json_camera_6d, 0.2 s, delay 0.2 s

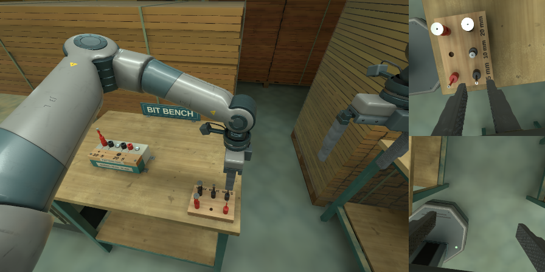R 376 58 434, 0 77 64, 98 11 -14, 128. L 83 148 556, 0 77 64, 18 -63 76, 32. Base. Camera 602, 0 -77 -64
{"right": {"position": [0.376, 0.058, 0.434], "rotation": [0.179, -0.627, 0.758, 0.984, 0.113, -0.139], "gripper": 0.128}, "left": {"position": [0.083, 0.148, 0.556], "rotation": [-0.983, -0.116, 0.142, 0.184, -0.628, 0.756], "gripper": 0.032}, "base": [0.000, 0.000, 0.000]}

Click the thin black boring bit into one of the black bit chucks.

{"right": {"position": [0.376, 0.058, 0.434], "rotation": [0.179, -0.628, 0.758, 0.984, 0.113, -0.139], "gripper": 0.128}, "left": {"position": [0.082, 0.166, 0.571], "rotation": [-0.983, -0.115, 0.143, 0.183, -0.628, 0.756], "gripper": 0.032}, "base": [0.000, 0.000, 0.000]}
